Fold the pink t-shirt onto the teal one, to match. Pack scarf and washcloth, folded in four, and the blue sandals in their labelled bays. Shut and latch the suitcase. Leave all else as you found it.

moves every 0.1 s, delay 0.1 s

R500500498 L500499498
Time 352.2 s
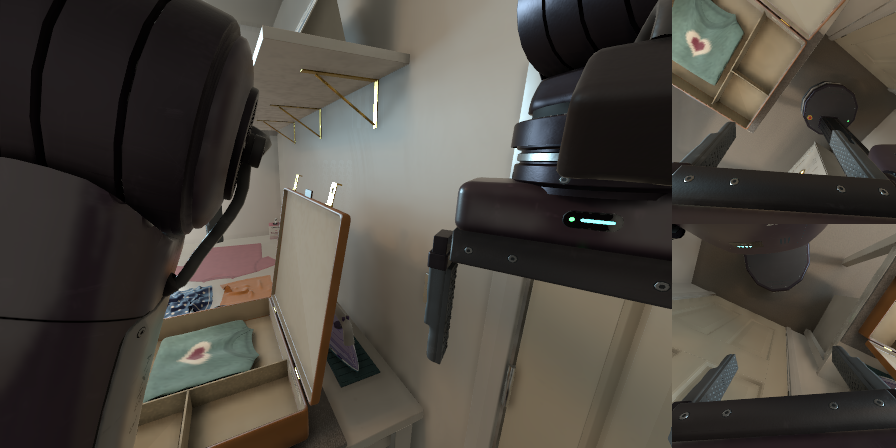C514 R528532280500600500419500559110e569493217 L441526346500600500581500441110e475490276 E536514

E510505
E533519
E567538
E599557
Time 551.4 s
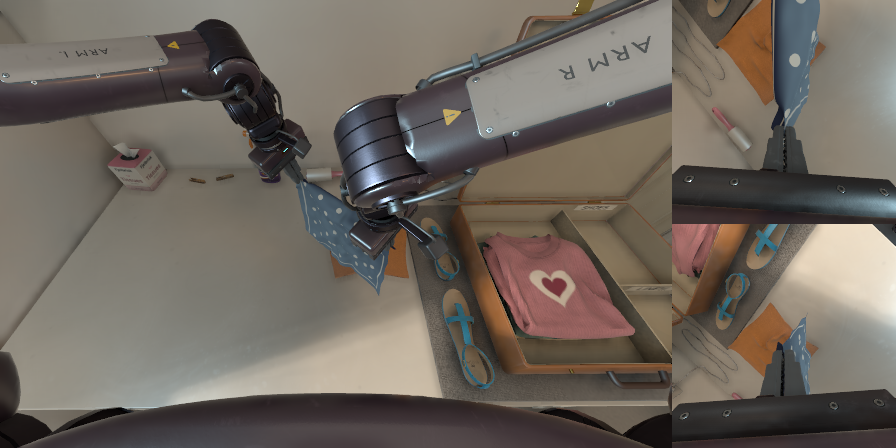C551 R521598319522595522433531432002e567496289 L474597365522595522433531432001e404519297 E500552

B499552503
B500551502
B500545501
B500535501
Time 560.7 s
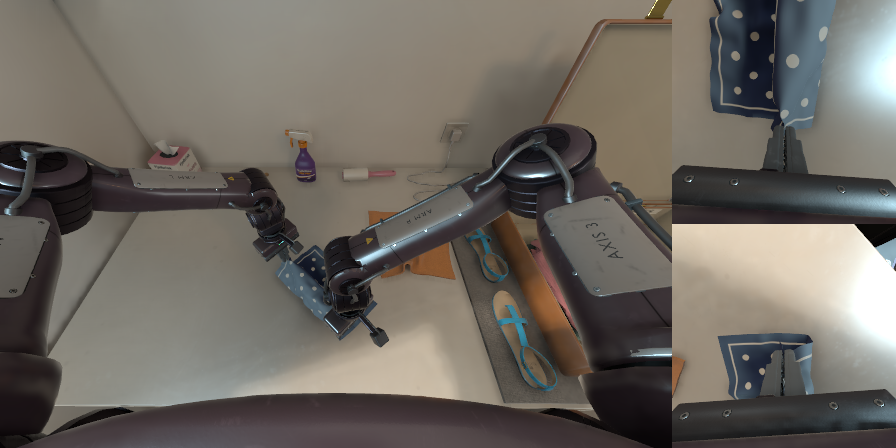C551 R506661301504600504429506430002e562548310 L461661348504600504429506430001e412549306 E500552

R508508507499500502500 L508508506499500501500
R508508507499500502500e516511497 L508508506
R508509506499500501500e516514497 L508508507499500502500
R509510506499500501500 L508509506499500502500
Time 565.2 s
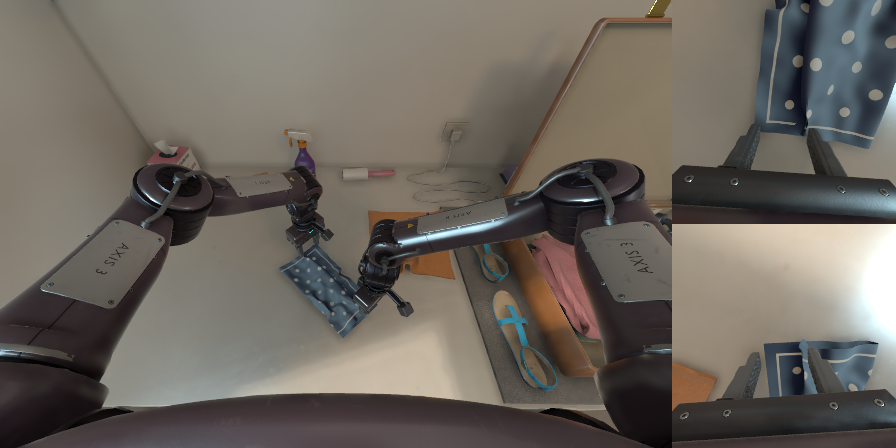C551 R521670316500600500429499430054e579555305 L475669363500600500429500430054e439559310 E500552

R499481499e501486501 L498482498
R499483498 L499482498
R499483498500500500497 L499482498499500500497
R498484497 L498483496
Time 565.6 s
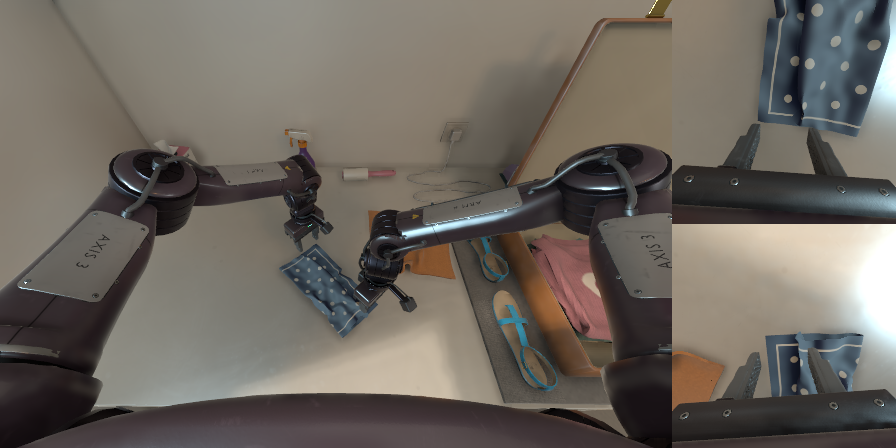C551 R521662316500600500429500430054e581549305 L475662363500600500429500430054e436554311 E500552

R497484496500500500495 L496484495
R495484494 L494484493
R494485493500500500497 L494484493500500500496e491489500
R493486493e497494502 L494486493e492489500
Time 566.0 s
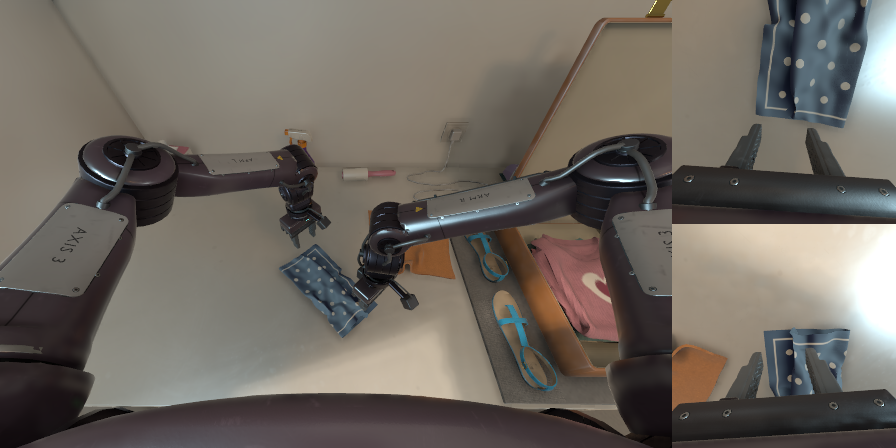C551 R519654314499600500429500430047e581545305 L473654361500600500429499430047e431548311 E500552

R495488494 L494489493500500500500e493493499
R495490495 L495490495e495495499
R496495495 L496495495e498498500
L498498497
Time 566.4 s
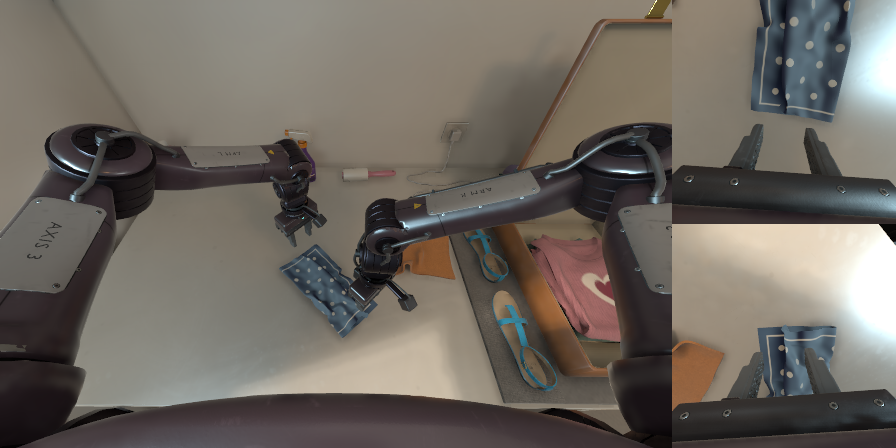C551 R517652312500600500429500430047e580544306 L471652359500600500429500430047e427546310 E500552

hold
hold
hold
R501499500500497500500 L501499499500496500500
R501499502500492500497 L503499500500492500497
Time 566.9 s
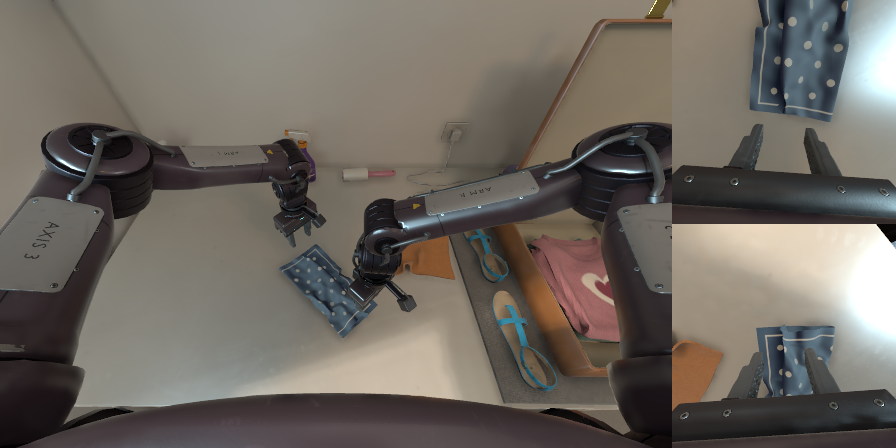C551 R517652312499600500430499429047e580544305 L471652359500600499430499428047e427546310 E500552

R502500503500489500500 L505500501500489500500
R503501503500487500500 L506500502500487500500
R503501504500486500500 L506500502501486500500
R502500504500486500500 L506500502501485500500
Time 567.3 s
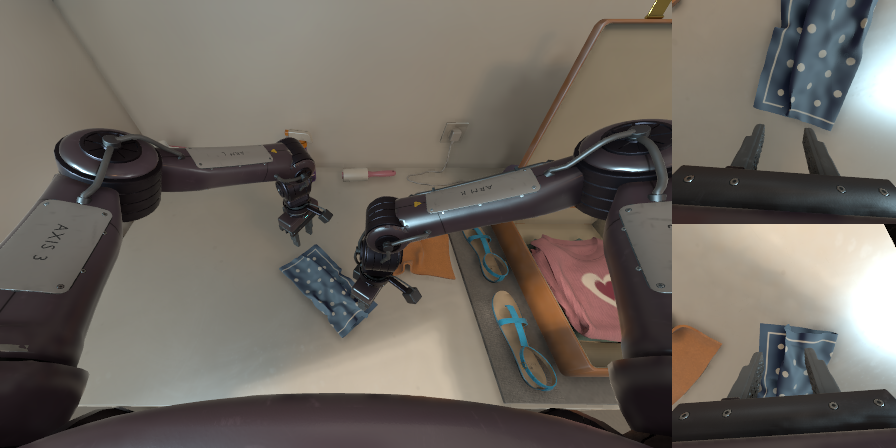C551 R518652314500600499445499417044e580542305 L474652360500600500445500416044e429549310 E500552

R502501503500485500500 L506501501500485500500
R502501503501485500497 L505501502500486500497
R502502503501486500500 L505501502500486500500
R502502502500486500500 L505502501500486500500
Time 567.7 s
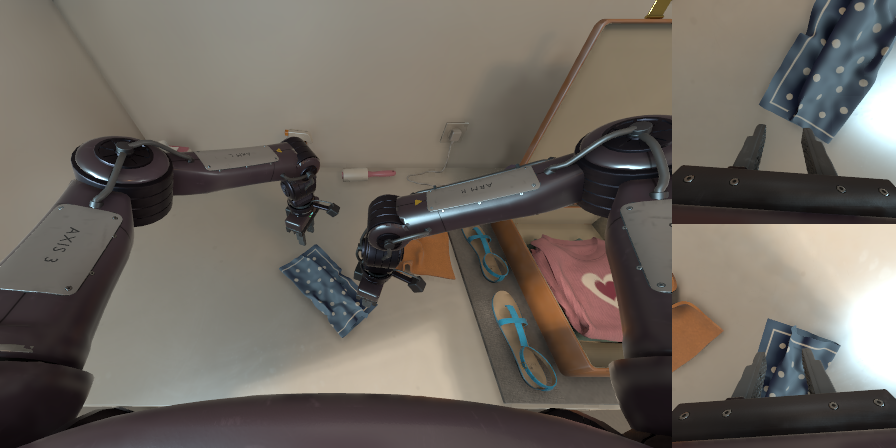C551 R519653316500600500467500406041e579542305 L477653362500600499468499405041e432551311 E500552

R502502502500486500500 L505502501500486500500
R502502503500486500500 L504502501500485500500
R501503502500486500500 L504503500500485500500
R501503502500485500496 L504503500501486500496
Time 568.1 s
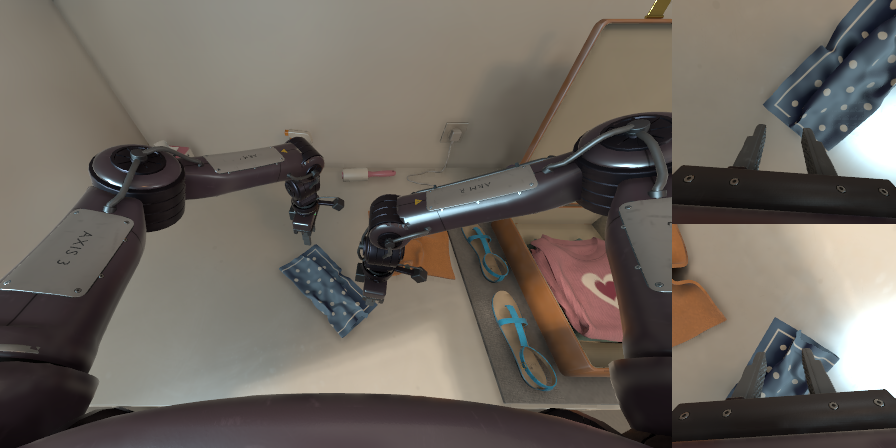C551 R520654317500600499486499401041e579541306 L478654362500600499487499401041e434554311 E500552

R501503502500485500500 L503503501501486500500
R502504502501486500500e501507500 L503504501500486500495
R502504502501486500500e501508500 L503504500500486500500
R502504501500486500500 L503504500500486500500
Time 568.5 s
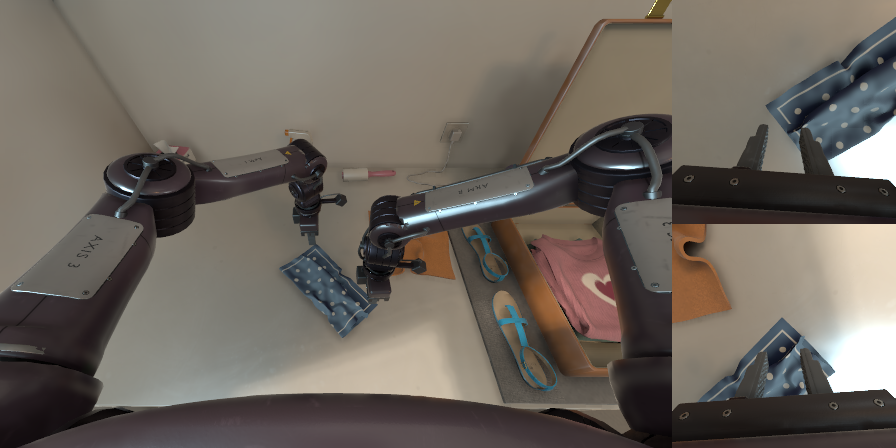C551 R521656319500600500508500400037e579542306 L480656363500600500509500400036e437557310 E500552

R501505501500486500500 L503504500500486500500
R500505501500486500497e498505501 L502504500500485500500
R500505501500486500500e497508501 L502505500501486500500
R501505500500486500500e498507501 L502506499501486500497
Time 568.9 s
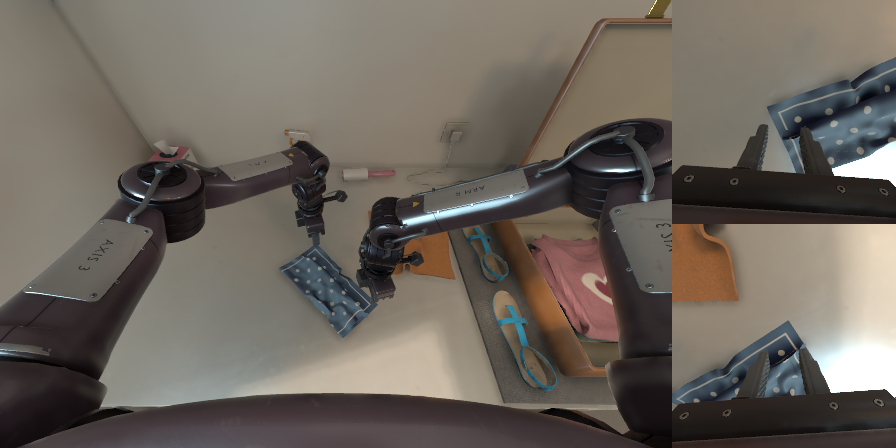C551 R521658319500600499530499405034e578544306 L481658364500600500530500405036e439560310 E500552

R501506500501486500500e499507500 L502505499500486500500
R501506500501486500500e499509500 L501505500500486500496e509507498
R501506500500485500500e499508501 L500507499500486500500e509506498
R500505501500485500497e498508500 L500505499500485499500
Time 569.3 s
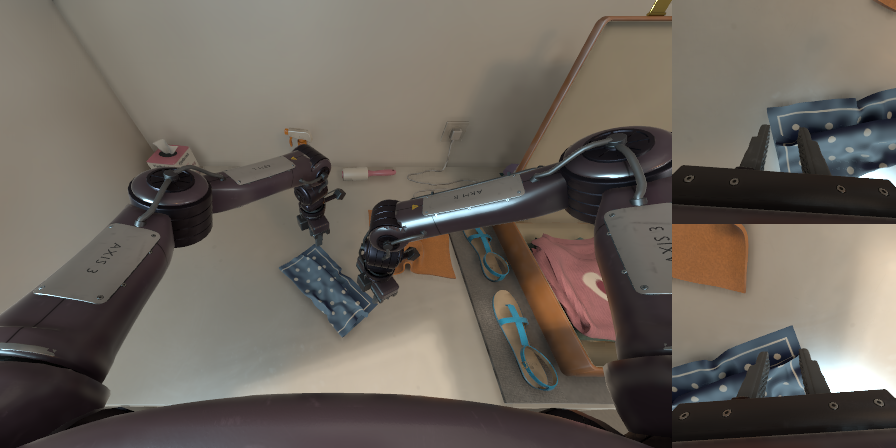C551 R521661320500600500550500414034e578546306 L482661365500600500550500414032e441562310 E500552

R500508499500486500500e497508500 L501508497500485500500
R500507500500487500500e499509500 L500506499500486500500
R499508500500488500496 L500507498500489500500
R500510498500491500500 L499510498500492500497
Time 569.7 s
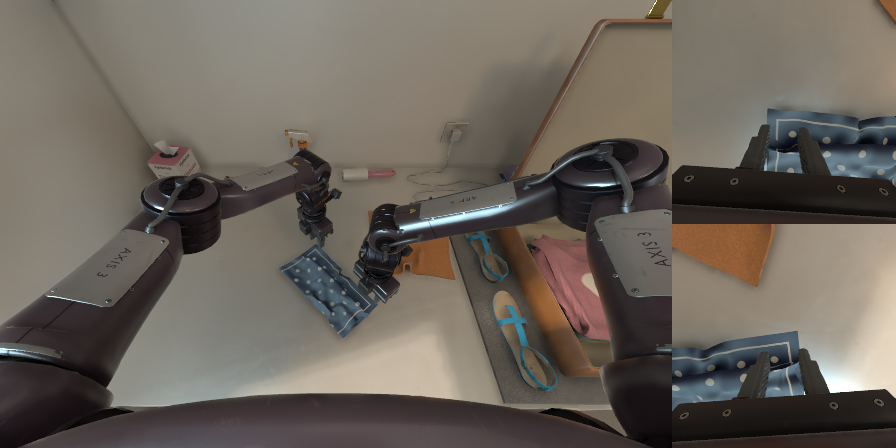C551 R521665320500600499567499426030e578550306 L482665365500600500567500426032e443566309 E500552

R500513499501495500500e497514500 L500513499501495500497
R500517499e500522498 L499517498501498500497
R500518499 L499517498500500500497
R500516499 L499515498500500500497
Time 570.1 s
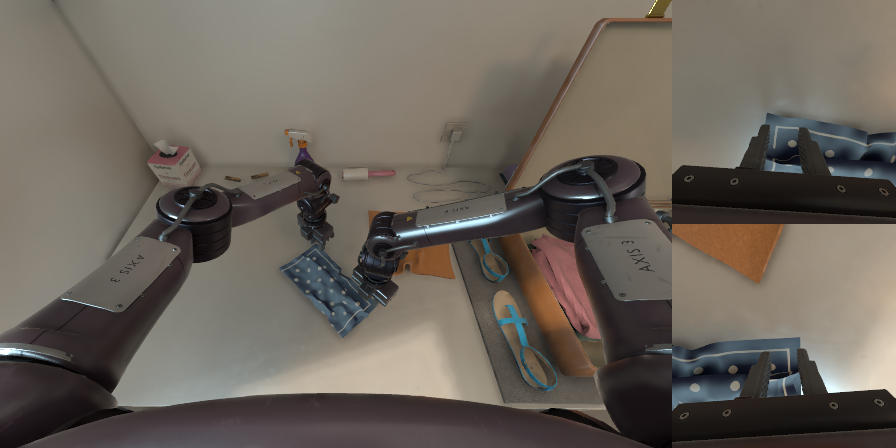C551 R521672320500600500570500429030e578556305 L482672365500600500570500429029e448570307 E500552

R500512499 L500511498
R499508499 L499508497
R499504499 L499503497
hold
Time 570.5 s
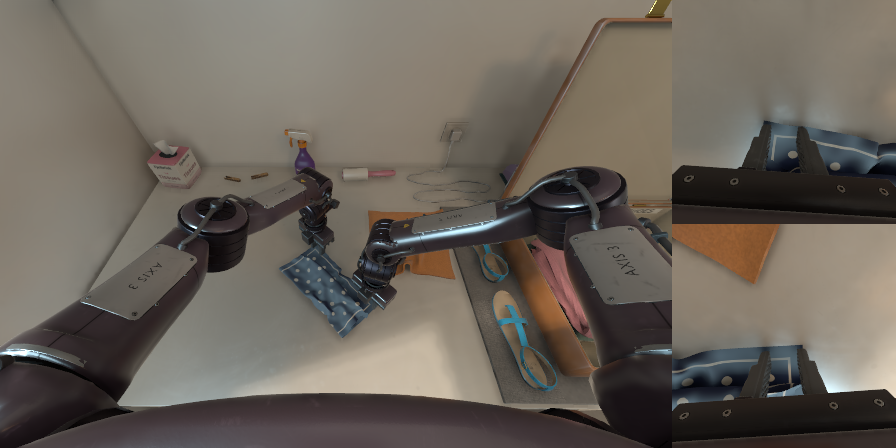C551 R521676320500600500570500429030e577559305 L483676365500600500570500429029e452573306 E500552

hold
hold
R500499499
L498499496
L498498495
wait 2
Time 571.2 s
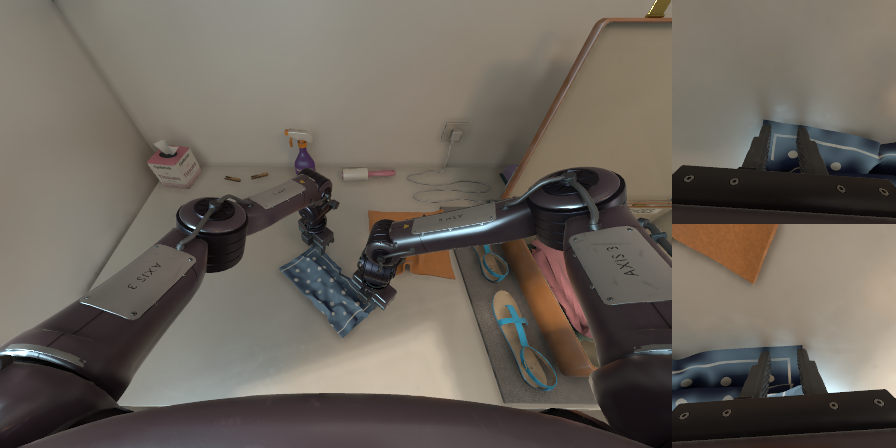C551 R521676320500600500570500429030e577559305 L482676364500600500570500429029e450572306 E500552

hold
L499499497
R500501499 L499500497
R500502499
R500502499
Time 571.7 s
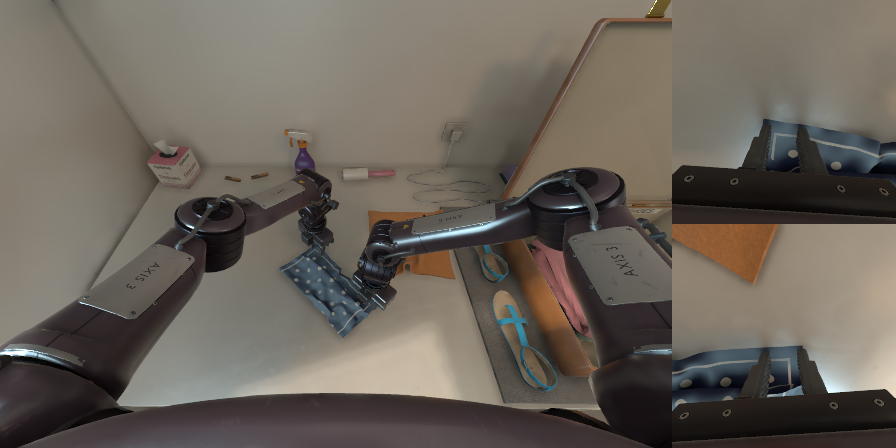C551 R521676320500600500570500429030e577559305 L482676364500600500570500429029e450573306 E500552

R500503499 L499500497
hold
R500502499 L499500498
hold
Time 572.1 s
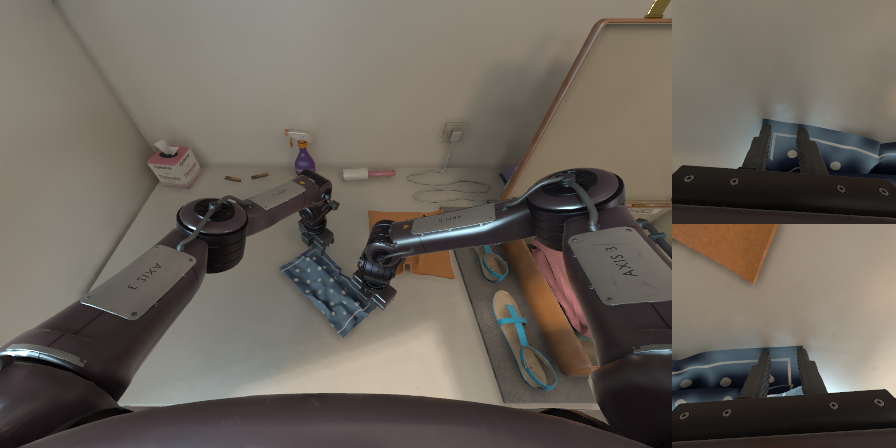C551 R521677321500600500570500429030e577559306 L482677365500600500570500429029e451573306 E500552

L499500497
R498502500 L500501496
R497502501 L501501495
R496502502 L502500494
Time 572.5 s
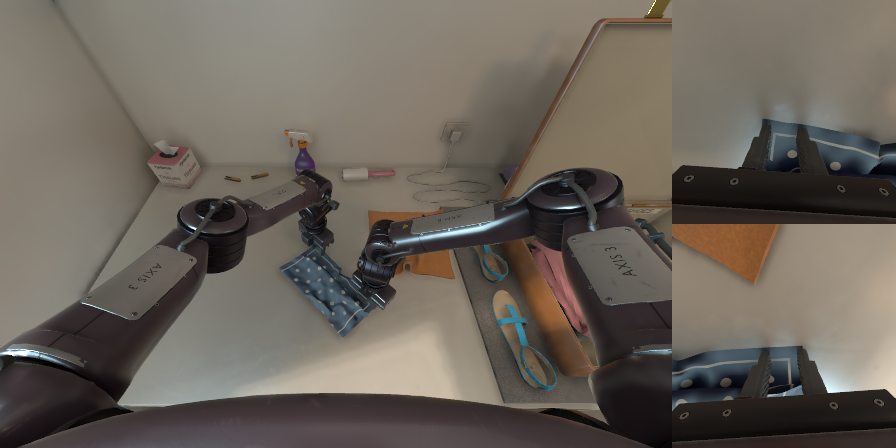C551 R521677321500600500570500429030e576560306 L483677364500600500570500429029e451573306 E500552

R497502503500500500495 L502501494500500500496
hold
L501501496
hold
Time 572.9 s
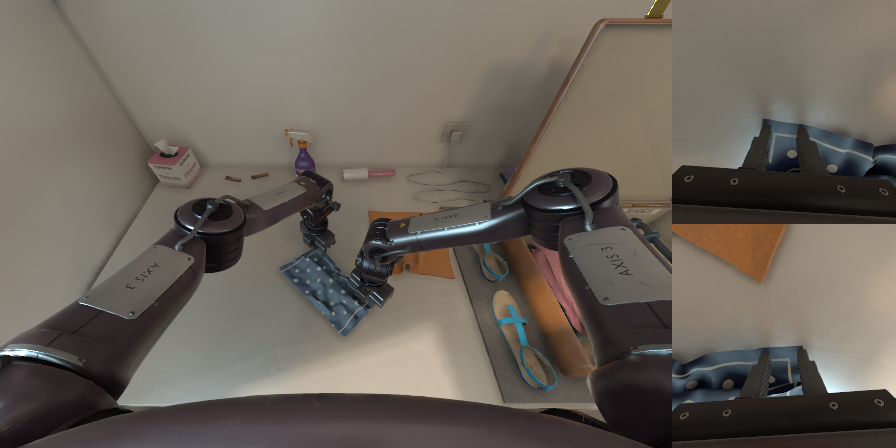C551 R520677322500600500570500429030e575560306 L484677364500600500570500429026e450573306 E500552

R499503499
hold
hold
L499502497
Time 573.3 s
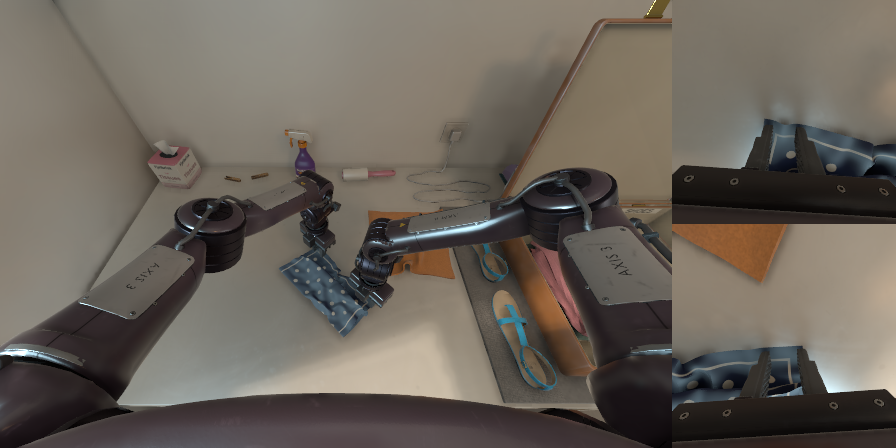C551 R520677322500600500570500429025e575560306 L484677364500600500570500429025e450573306 E500552

R500503499500500500496 L499502497500500500496
hold
L499501497
hold
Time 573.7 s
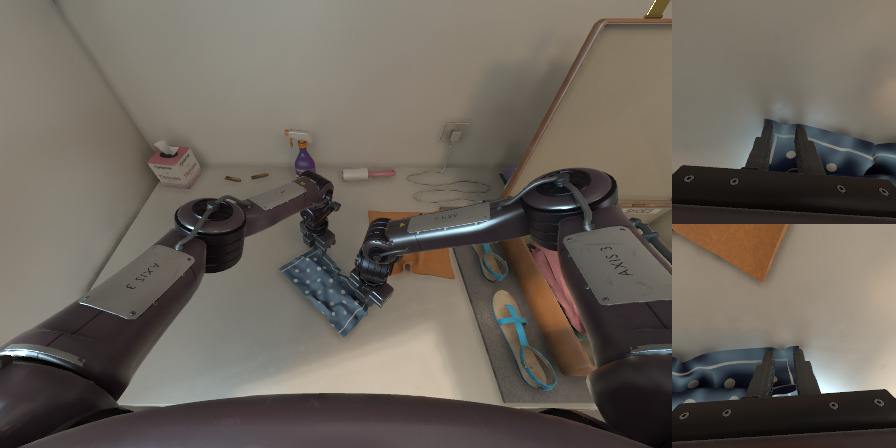C551 R520677322500600500570500429022e575560306 L484677364500600500570500429025e450573307 E500552

R501502498
L499502498
R500502499500500499496 L499502497500500500496
hold
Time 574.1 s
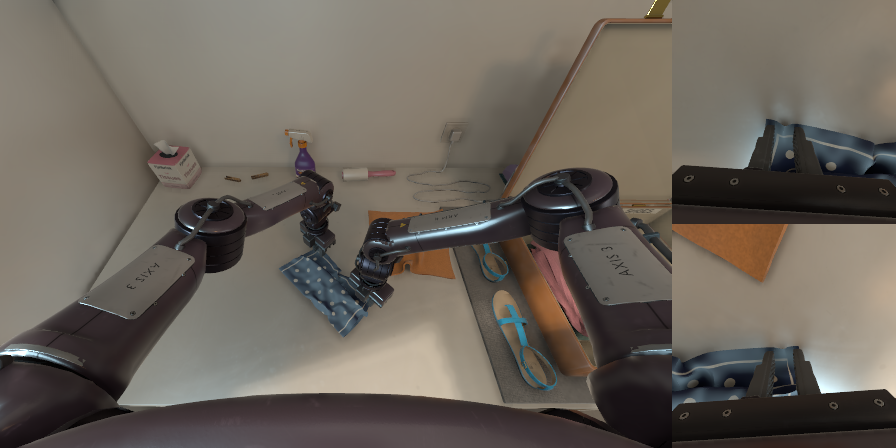C551 R520677322501600500570500429021e575560306 L484677363500600500570500429017e450573306 E500552

R500503499 L499501497
hold
L499502497
R501502498499501500500
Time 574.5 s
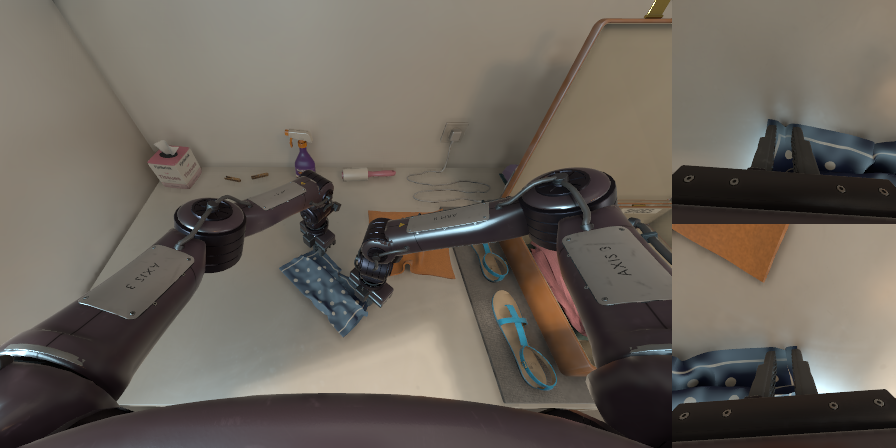C551 R520677322500600500570500429017e575560306 L484677363500600500570500429017e450573306 E500552

R501502498499501500496 L499502497500500500496
R501503499500500500500
hold
hold
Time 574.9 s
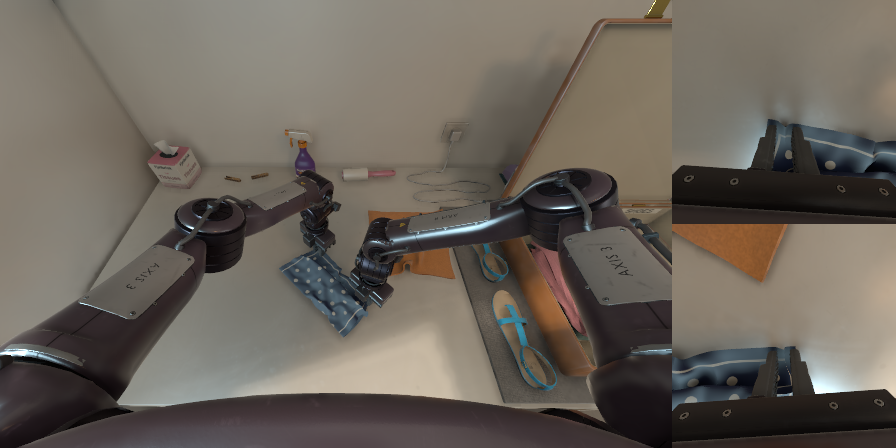C551 R520677322500600500570500428014e575560306 L484677364500600500570500429013e450573307 E500552

hold
R500502499
R500502498500500499493 L499502497500500500493
R500503499500500500493 L499502497500500500493
R500503499500500500493 L499502497500500500495
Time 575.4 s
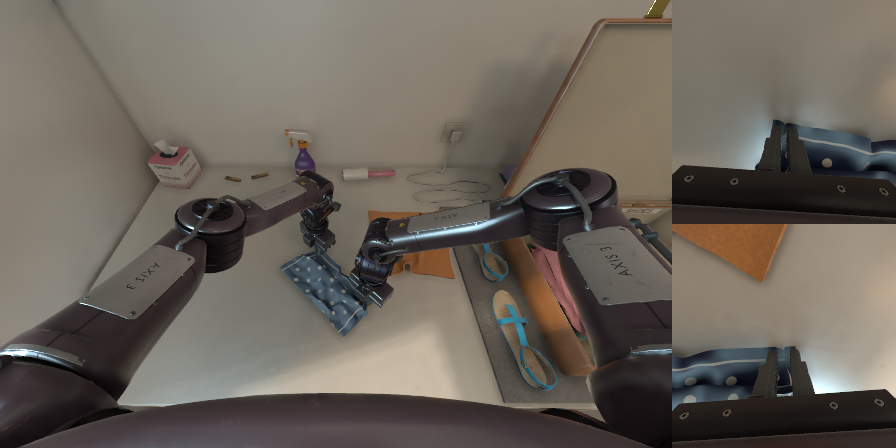C551 R520677322500600500570500428014e575560306 L484677363500600500570500429003e450573306 E500552

hold
R501502498
R501502498499500500495
hold
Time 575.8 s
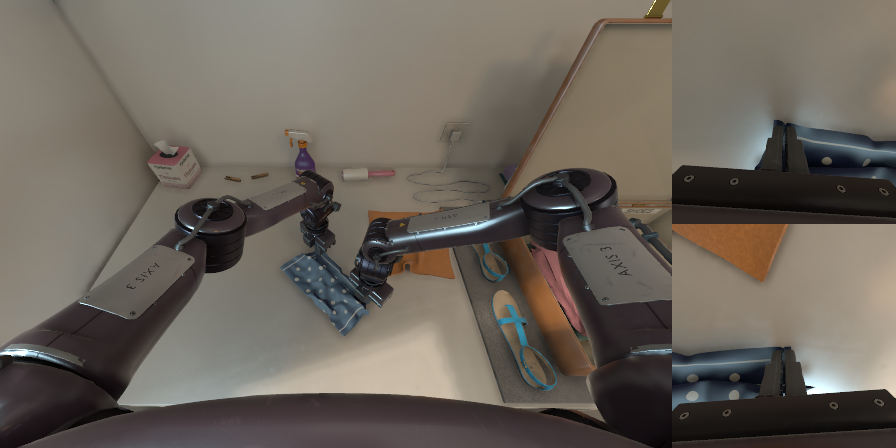C551 R520677322500600500570500428003e575560306 L484677363500600500570500429002e450573306 E500552

R501503498
hold
hold
R500502499500500499500
